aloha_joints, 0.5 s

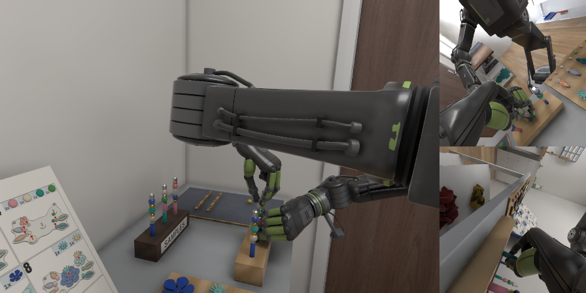R joints 70 -2 -101 55 -14 36 4, 486 251 69, 46 81 -37, -87 50 0, 0, tips 17 38 124, 16 54 125, 7 45 63, -10 43 56, -22 42 51. L joints 92 41 -98 65 129 -97 -109, 490 247 154, 0 -1 -100, 68 73 -1, 0, tips 16 -39 124, 25 -56 126, 6 -49 124, -10 -43 56, -22 -42 51. Torso joints 471. Base. Camera -65 479 404, 95 -22 -21, -22 -97 3
[1.606, 0.712, -1.702, 1.130, 2.258, -1.696, -1.901, 0.00, 0.016, -0.039, 0.124, 0.025, -0.056, 0.126, 0.006, -0.049, 0.124, -0.010, -0.043, 0.056, -0.022, -0.042, 0.051, 1.220, -0.035, -1.755, 0.968, -0.252, 0.625, 0.070, 0.00, 0.017, 0.038, 0.124, 0.016, 0.054, 0.125, 0.007, 0.045, 0.063, -0.010, 0.043, 0.056, -0.022, 0.042, 0.051, 0.471, 0.000, 0.000, 0.000]

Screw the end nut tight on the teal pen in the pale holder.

[1.613, 0.604, -1.720, 1.043, 2.184, -1.867, -2.187, 0.00, 0.015, -0.054, 0.118, 0.021, -0.044, 0.121, 0.006, -0.047, 0.123, -0.010, -0.043, 0.056, -0.022, -0.042, 0.051, 1.221, -0.028, -1.756, 0.981, -0.253, 0.622, 0.071, 0.00, 0.019, 0.059, 0.116, 0.021, 0.031, 0.113, 0.007, 0.046, 0.063, -0.010, 0.043, 0.056, -0.022, 0.042, 0.051, 0.471, 0.000, 0.000, 0.000]
